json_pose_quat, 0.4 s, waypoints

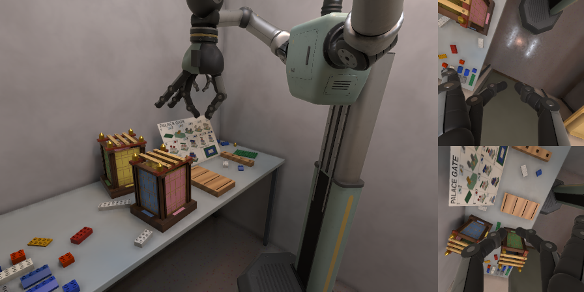R 492 -313 484, -1 -1 -100, -92 39 1, 15, tips 0 -17 145, 23 102 129, 0 15 147, -23 101 131. L 500 316 496, 0 0 -100, -93 38 0, 12, tips 0 15 145, 23 -95 136, 0 -14 147, -23 -103 129. Base. Camera 516 845 604, -10 -93 -34, -99 10 4
{"right": {"position": [0.492, -0.313, 0.484], "rotation": [0.008, 0.553, -0.833, -0.001], "gripper": 0.015, "thumb": [0.000, -0.017, 0.145], "index": [0.023, 0.102, 0.129], "middle": [0.000, 0.015, 0.147], "ring": [-0.023, 0.101, 0.131]}, "left": {"position": [0.500, 0.316, 0.496], "rotation": [0.001, -0.558, 0.830, -0.002], "gripper": 0.012, "thumb": [0.000, 0.015, 0.145], "index": [0.023, -0.095, 0.136], "middle": [0.000, -0.014, 0.147], "ring": [-0.023, -0.103, 0.129]}, "base": [0.000, 0.000, 0.000]}

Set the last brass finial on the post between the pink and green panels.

{"right": {"position": [0.427, -0.422, 0.395], "rotation": [0.059, 0.530, -0.845, 0.029], "gripper": 0.041, "thumb": [0.000, -0.030, 0.145], "index": [0.023, 0.103, 0.130], "middle": [0.000, 0.029, 0.147], "ring": [-0.023, 0.103, 0.129]}, "left": {"rotation": [0.001, -0.558, 0.830, -0.001], "gripper": 0.011, "index": [0.023, -0.098, 0.133]}}
